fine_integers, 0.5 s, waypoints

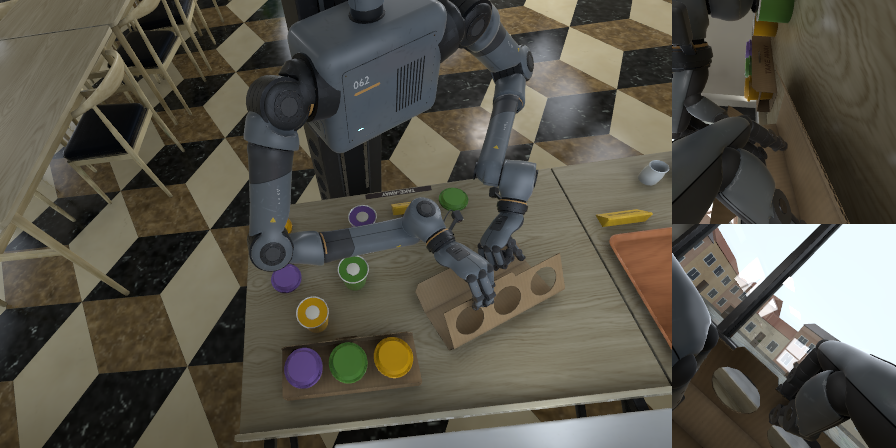R 515 -21 117, 69 -4 -72, 72 7 69, 0, tips 18 37 124, 24 52 125, 6 50 122, -13 48 121. L 470 97 50, 68 -3 -74, -2 100 -6, 69, tips 17 13 122, 29 -101 125, 6 -44 75, -13 -41 67. Base. Camera 643 -367 881, -52 19 -83, 50 86 -11
51524,-2075,11675,17075,17971,6430,0,1763,3750,12399,2387,5176,12534,560,5045,12226,-1268,4829,12077,46973,9706,4994,-597,23998,-664,6891,1728,1288,12190,2856,-10116,12505,560,-4391,7464,-1314,-4056,6654,0,0,0

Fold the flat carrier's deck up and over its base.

51863,-2150,11763,17078,17982,6422,41,1996,5314,11866,2296,4263,12204,560,4841,12125,-1281,4597,11981,44590,12768,12329,-411,27356,1066,6952,1693,1286,12182,2903,-10497,12341,560,-4394,7438,-1322,-4070,6632,2,0,-3
